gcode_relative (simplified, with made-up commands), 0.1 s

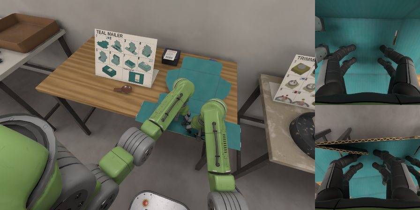R 501 -50 818, 18 10 -98, -1 99 10, 24, tips 19 -19 146, 18 21 147, -18 20 147, -18 -20 147. L 547 54 797, 1 0 -100, 0 100 0, 55, tips 18 36 147, 18 -35 146, -18 -37 147, -18 35 146. Base. Camera 99 23 1510, 57 19 -80, 31 -95 0

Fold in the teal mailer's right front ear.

T1 G91 G1 X9.1 Y-8.4 Z4.6 A0.0 B0.0 C0.0 S31.5
T2 G91 G1 X0.0 Y0.0 Z0.0 A0.0 B0.0 C0.0 S63.7
T2 M100 (index) 0.0 -1.0 0.5
